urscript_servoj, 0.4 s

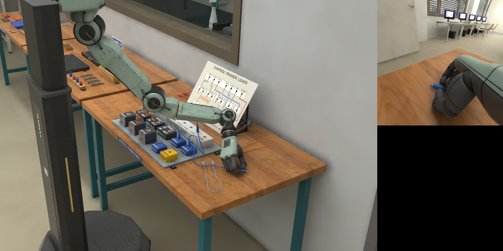R joints 32 34 47 -52 -80 135, 536 -497 -1, 21 -48 -85, -85 -52 9, 8, tips 23 38 127, 24 76 131, 8 52 90, -13 49 80. Torso joints 615. Base. Camera -587 -1844 1078, 48 76 -44, 85 -53 1
servoj([0.5507, 0.5981, 0.8129, -0.9040, -1.3994, 2.3623])
rq_move(238)
set_thumb([0.023, 0.038, 0.127])
set_index([0.024, 0.076, 0.131])
set_middle([0.008, 0.052, 0.090])
set_ring([-0.013, 0.049, 0.080])
set_torso([0.615])
set_base([0.000, 0.000, 0.0000])

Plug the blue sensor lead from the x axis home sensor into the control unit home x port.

servoj([0.5512, 0.6022, 0.7973, -0.9060, -1.3954, 2.3678])
rq_move(251)
set_thumb([0.022, 0.041, 0.129])
set_index([0.024, 0.071, 0.131])
set_ring([-0.014, 0.048, 0.080])
set_base([0.000, 0.000, -0.0003])
